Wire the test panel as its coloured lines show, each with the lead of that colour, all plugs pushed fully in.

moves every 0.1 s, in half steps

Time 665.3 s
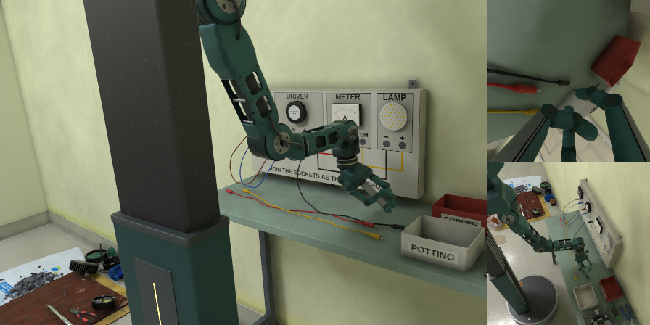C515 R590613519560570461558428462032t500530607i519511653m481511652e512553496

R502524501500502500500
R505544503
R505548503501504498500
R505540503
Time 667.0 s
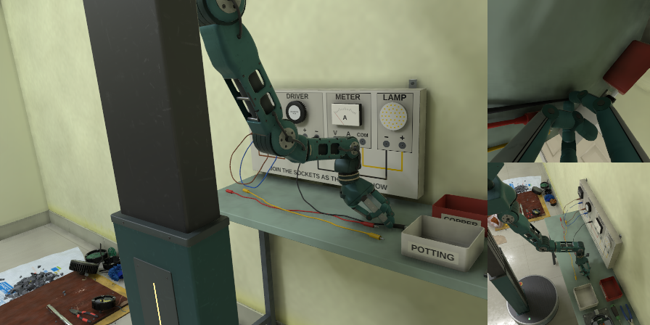C515 R591624519560569460557428460016t500530607i508505653m492505653e516551498

Rt500500499i484491491m517490491
Rt500499498i483490488m518489487
hold
Rm517490488
hold
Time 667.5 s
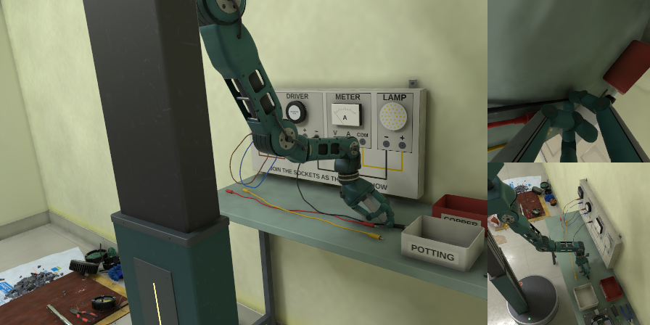C515 R591624519560569460557428460015t500529605i508504653m492505653e516551498

Rt500501501i500500496m501499496
Ri510506500m490506500
Ri510506499m490506499
Ri511506500m490506499
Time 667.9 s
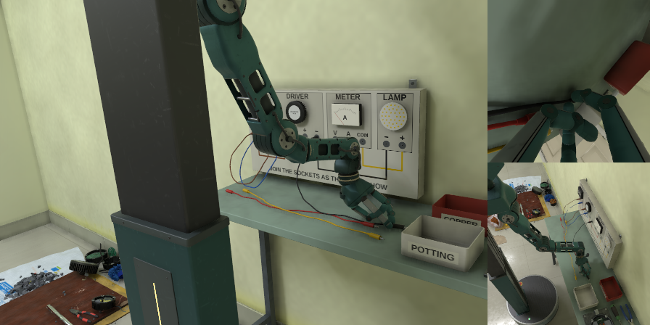C515 R591625519560569460557428460025t500530606i514508652m486508652e516551498

Ri507504501m492504501
Rt500499499i503501501m497502501
Ri500500501m500500501
hold
hold
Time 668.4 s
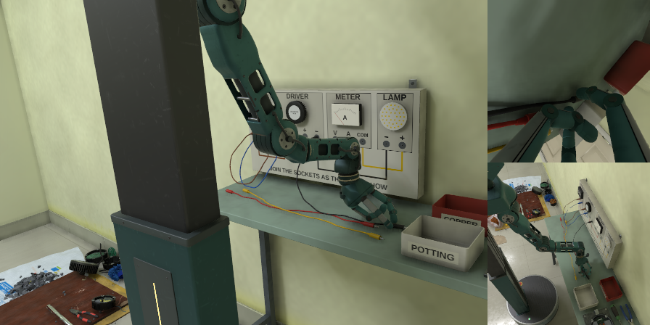C515 R591625519560569460557428460032t500529605i519511653m481511652e516551498

hold
R500486500t500501501
R500470500499500502500
R496460503
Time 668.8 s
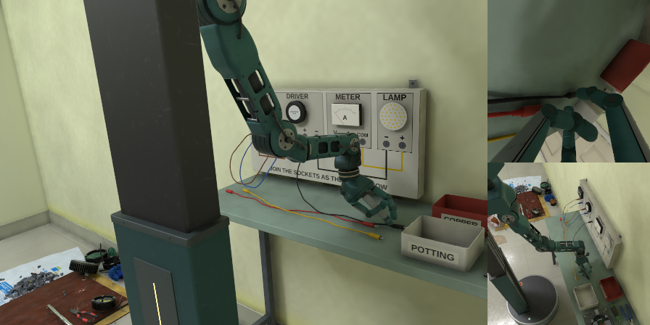C515 R591621519559570460558428461032t500530606i519511653m481511652e515552498

R494458503
R494460503
R495466504
R498480503
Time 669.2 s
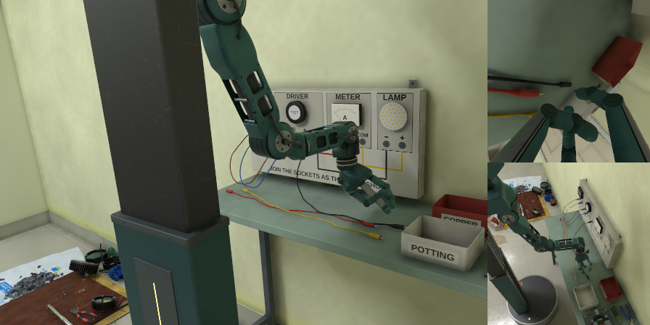C515 R590613520559570460558428461033t500530606i519511653m481511652e513552497

hold
hold
R502500497498498499500
R502500492499496497500
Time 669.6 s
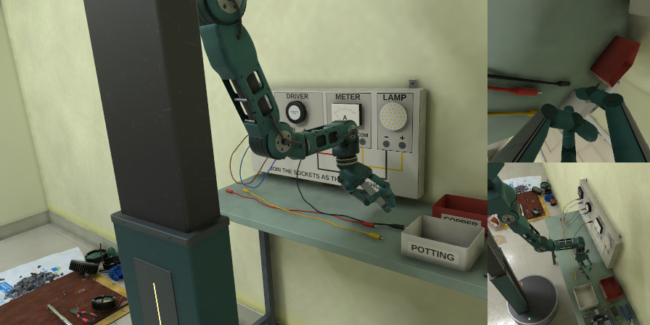C515 R590613520560569460558428462033t500530606i519511653m481511652e513553497

hold
hold
R502498501
hold
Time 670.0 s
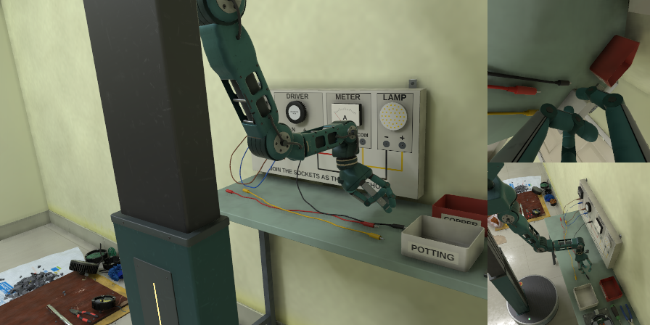C515 R590613519561569460557428462033t500530606i519511653m481511652e512553496

hold
hold
R502524497
R505544496499498502500
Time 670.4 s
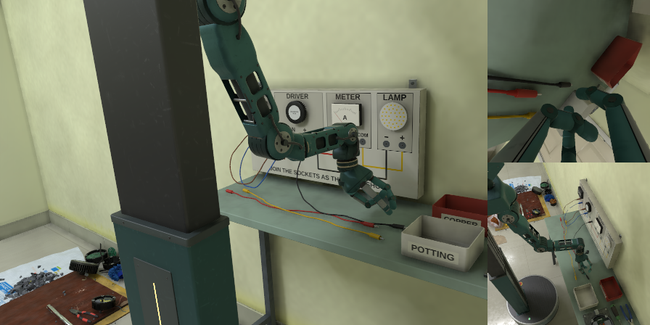C515 R590616519560569460558428462033t500530606i519511653m481511652e513553496

R505550496
R505540498
R501532498502500501500
R500524500
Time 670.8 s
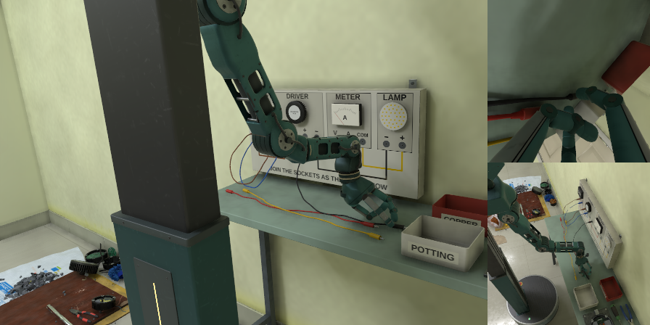C515 R591624518560569461559428463033t500530606i519511653m481511652e515552498

hold
R500504500
hold
hold
Ri489494500m511494500
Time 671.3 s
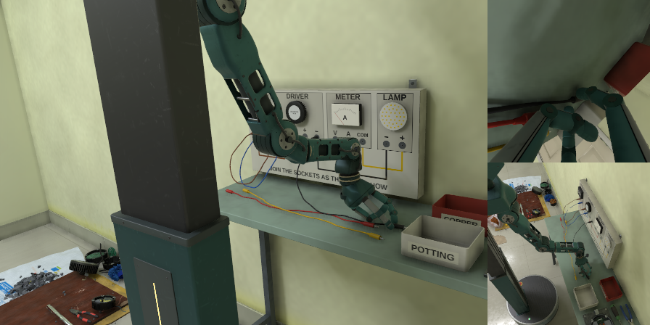C515 R591625518560570461559428462032t500530606i519511653m481511652e516551498

hold
Ri488493498m512493498
Ri487493496m511494497
Ri485491494m514492495
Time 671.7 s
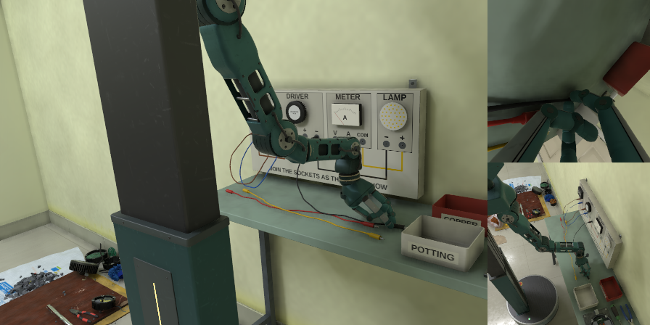C515 R591624519560569461558428462018t500530606i510506654m490506653e516551498

Ri484491492m515491493
Ri481489488m518490490
Ri480489487m519489487
Rt500499499
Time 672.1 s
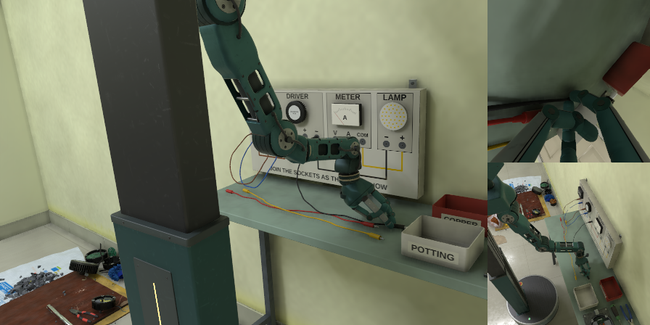C515 R591624519560569461558428462017t500530606i509505654m491505654e516551498

hold
hold
hold
R499484497
R501462498
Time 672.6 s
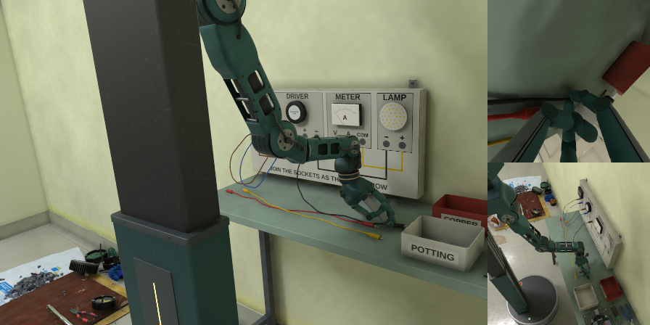C515 R591622518560570461559428462017t500529605i509505654m491505654e515552498

R503442499
R500434500
R498428499
R500426500
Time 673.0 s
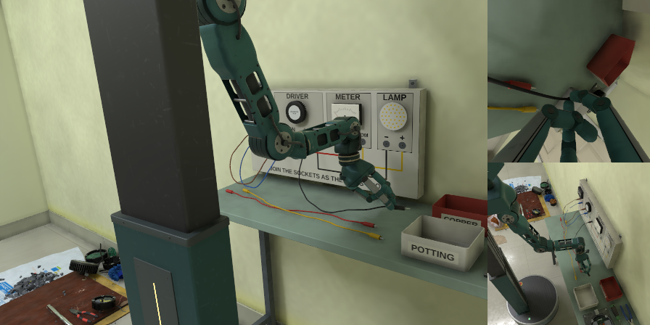C515 R591608518560570461559428462017t500529605i509505654m491505654e513553496

R500430500
R502438501
R502462501
R500486500
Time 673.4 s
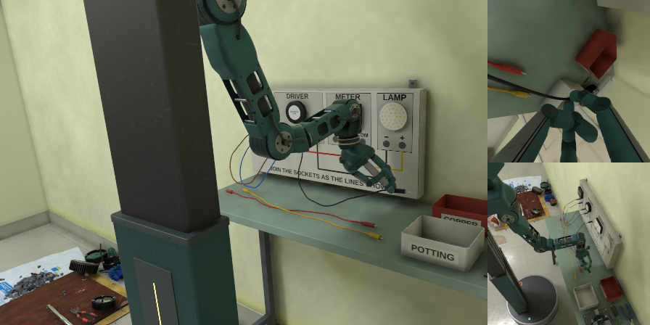C515 R591598518560570461559428462017t500529605i509505654m491505654e513553496

hold
hold
R500500500
hold
